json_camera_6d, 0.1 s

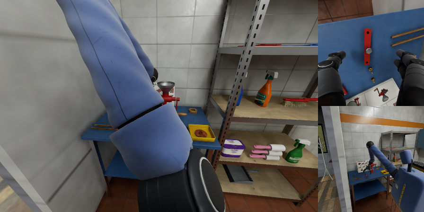R -164 100 847, -30 81 51, -89 -43 16, 141, tips 0 -83 177, 15 81 179, -15 80 179. Base. Head -75 25. Camera 552, 0 -90 -43
{"arm": {"position": [-0.164, 0.100, 0.847], "rotation": [-0.351, 0.403, -0.845, -0.886, -0.435, 0.161], "gripper": 0.141, "thumb": [0.000, -0.083, 0.177], "index": [0.015, 0.081, 0.179], "middle": [-0.015, 0.080, 0.179]}, "base": [0.000, 0.000, 0.000], "head": [-1.307, 0.441]}

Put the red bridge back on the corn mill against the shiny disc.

{"arm": {"position": [-0.166, 0.102, 0.847], "rotation": [-0.343, 0.400, -0.850, -0.900, -0.399, 0.175], "gripper": 0.125, "thumb": [0.000, -0.075, 0.176], "index": [0.015, 0.071, 0.178], "middle": [-0.015, 0.069, 0.178]}, "base": [0.000, 0.000, 0.000], "head": [-1.306, 0.441]}
